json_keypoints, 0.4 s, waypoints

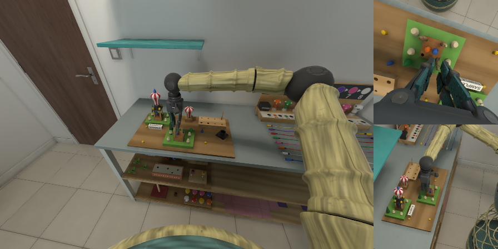R 704 67 113, 0 0 -100, 13 99 0, 17. Camera 137 1 555, 78 1 -62, 1 -100 0
{"arm": {"points": [705.0, 67.5, 233.0, 702.1, 49.1, 113.0, 706.8, 85.6, 113.0]}}

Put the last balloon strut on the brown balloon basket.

{"arm": {"points": [719.5, 38.8, 279.7, 716.7, 20.5, 159.8, 721.3, 56.9, 159.7]}}
